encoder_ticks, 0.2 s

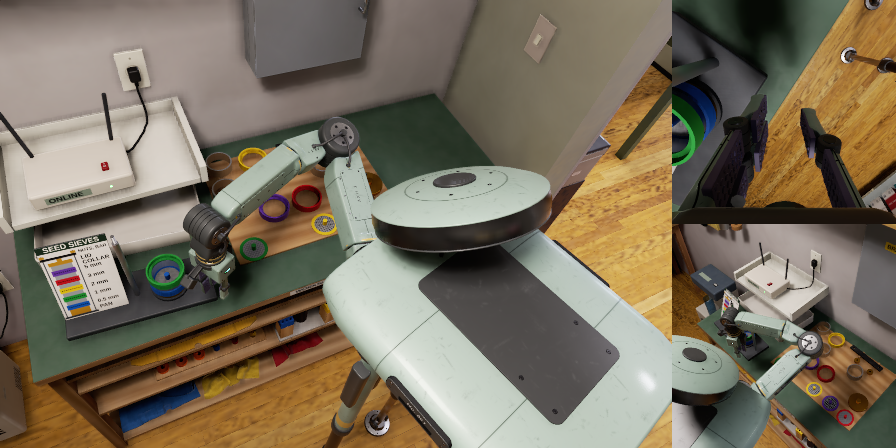R joints 29 109 -75 129 -67 89 -5, 497 228 924, 1 1 -100, -96 -29 -1, 31. Torso joints 618. Base. Camera -50 462 1975, 40 -44 -80, -64 -76 11
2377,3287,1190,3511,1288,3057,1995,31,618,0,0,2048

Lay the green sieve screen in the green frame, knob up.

2476,3257,1197,3556,1274,3068,1939,23,618,0,0,2048
